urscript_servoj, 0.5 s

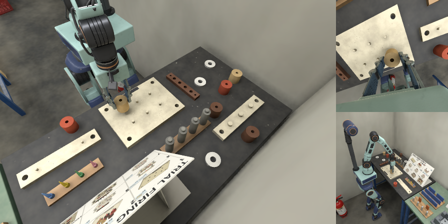R joints 23 15 6 134 -3 30 -4, 351 -100 94, 0 0 -100, -18 -98 0, 49. Torso joints 405. Base. Camera 751 -252 628, -38 39 -84, 69 73 3
servoj([0.4074, 0.2651, 0.1127, 2.3443, -0.0580, 0.5306, -0.0638])
rq_move(165)
set_torso([0.405])
set_base([0.000, 0.000, 0.0000])

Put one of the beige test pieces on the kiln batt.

servoj([0.4094, 0.2748, 0.1110, 2.3488, -0.0589, 0.5170, -0.0662])
rq_move(182)
set_base([0.000, 0.000, 0.0001])
